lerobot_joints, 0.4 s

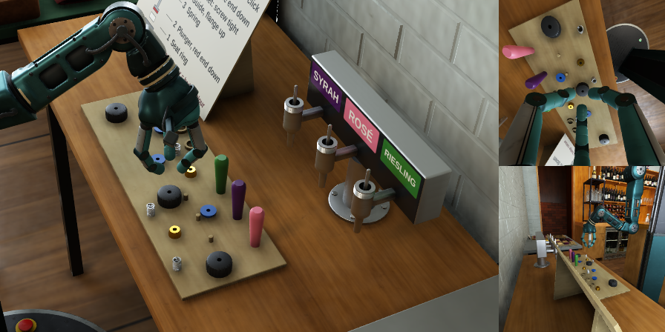R joints -37 -11 131 -26 -89 -144, 321 123 140, 0 0 -100, -99 10 0, 24, tips 0 -21 152, 18 10 152, -17 10 152. Torso joints 777. Base. Camera 709 -799 1010, -20 72 -66, 95 30 4
{"j1.pos": -37.3, "j2.pos": -10.8, "j3.pos": 131.0, "j4.pos": -26.1, "j5.pos": -88.7, "j6.pos": -143.6, "grip.pos": 16, "thumb_x.pos": 0.0, "thumb_y.pos": -20.5, "thumb_z.pos": 151.9, "index_x.pos": 17.6, "index_y.pos": 10.2, "index_z.pos": 152.2, "middle_x.pos": -17.3, "middle_y.pos": 10.0, "middle_z.pos": 152.3, "t1.pos": 776.5, "forward.pos": 0.0, "left.pos": 0.0, "turn_left.pos": 0.0}

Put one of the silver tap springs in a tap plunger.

{"j1.pos": -42.9, "j2.pos": -19.1, "j3.pos": 122.8, "j4.pos": -28.9, "j5.pos": -75.6, "j6.pos": -133.1, "grip.pos": 16, "thumb_x.pos": 0.0, "thumb_y.pos": -20.6, "thumb_z.pos": 151.9, "index_x.pos": 17.9, "index_y.pos": 10.0, "index_z.pos": 152.2, "middle_x.pos": -17.6, "middle_y.pos": 9.8, "middle_z.pos": 152.3, "t1.pos": 776.5, "forward.pos": -0.2, "left.pos": 0.0, "turn_left.pos": 0.0}
